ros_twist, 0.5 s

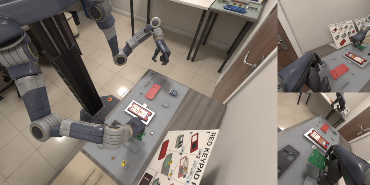R 518 -104 48, 7 -1 -100, -2 100 -1, 26, tips 16 18 107, 16 75 108, 7 44 68, -10 40 61, -21 40 55. L 410 295 137, 8 -53 -85, -96 19 -20, 27, tips 16 -18 107, 16 -76 107, 6 -43 74, -10 -41 66, -21 -40 60. Base. Camera 685 -277 736, -34 45 -82, 81 58 -2

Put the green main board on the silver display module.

right_twist: {linear: {x: -0.081, y: 0.191, z: -0.012}, angular: {x: 0.00, y: 0.00, z: 0.00}}
right_gripper: {position: 0.011}
right_thumb: {thumb_x: 0.000, thumb_y: 0.000, thumb_z: 0.000}
right_index: {index_x: 0.000, index_y: 0.000, index_z: 0.000}
right_middle: {middle_x: 0.000, middle_y: 0.000, middle_z: 0.000}
right_ring: {ring_x: 0.000, ring_y: 0.000, ring_z: 0.000}
right_little: {little_x: 0.000, little_y: 0.000, little_z: 0.000}
left_twist: {linear: {x: 0.000, y: 0.001, z: 0.000}, angular: {x: 0.00, y: 0.00, z: 0.00}}
left_gripper: {position: 0.027}
left_thumb: {thumb_x: 0.000, thumb_y: 0.000, thumb_z: 0.000}
left_index: {index_x: 0.000, index_y: 0.000, index_z: 0.000}
left_middle: {middle_x: 0.000, middle_y: 0.000, middle_z: 0.000}
left_ring: {ring_x: 0.000, ring_y: 0.000, ring_z: 0.000}
left_little: {little_x: 0.000, little_y: 0.000, little_z: 0.000}
cmd_vel: {linear: {x: 0.000, y: 0.000}, angular: {z: 0.000}}
